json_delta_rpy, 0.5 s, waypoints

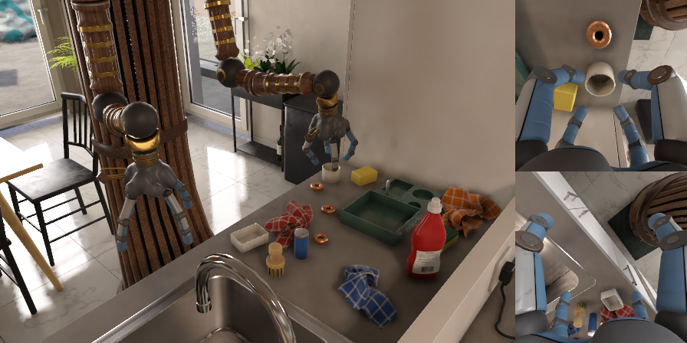R 450 -420 1039, 0 0 -100, 0 100 0, 195, tips 0 -110 179, 109 0 179, 0 109 179, -109 0 179. L 599 227 994, 2 19 -98, -77 -62 -13, 84, tips 0 52 179, 51 0 179, 0 -51 179, -51 0 179. Base. Camera 1223 -991 1686, -54 69 -48, 80 60 -3

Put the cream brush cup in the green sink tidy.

{"right": {"position": {"x": -0.2, "y": 0.2, "z": 0.3}, "rotation": {"roll": 0.0, "pitch": -0.1, "yaw": 0.0}}, "left": {"position": {"x": 0.0, "y": 0.0, "z": -38.0}, "rotation": {"roll": 2.9, "pitch": -0.5, "yaw": -0.1}, "thumb": {"thumb_x": 0.0, "thumb_y": 0.6, "thumb_z": 0.2}, "index": {"index_x": 0.8, "index_y": 0.0, "index_z": 0.2}, "middle": {"middle_x": 0.0, "middle_y": -0.8, "middle_z": 0.2}, "ring": {"ring_x": -0.9, "ring_y": 0.0, "ring_z": 0.2}}, "base": {"forward": -0.3, "left": 0.1, "turn_left": 0.0}}
